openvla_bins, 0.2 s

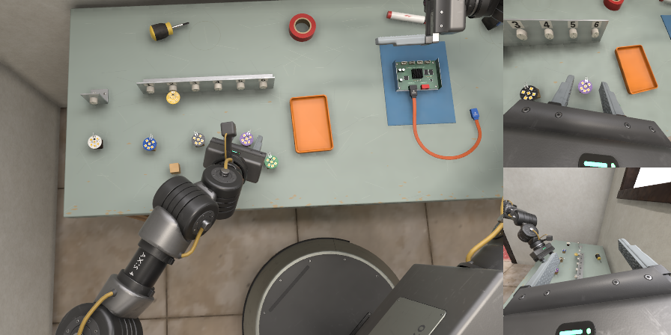R 211 -265 703, -100 5 6, -6 -98 -18, 110. L -13 -63 935, 21 -51 84, 95 29 -6, 48. Camera 964, 0 -19 -98

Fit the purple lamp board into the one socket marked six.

128 128 128 128 128 128 255 128 128 141 128 128 128 111
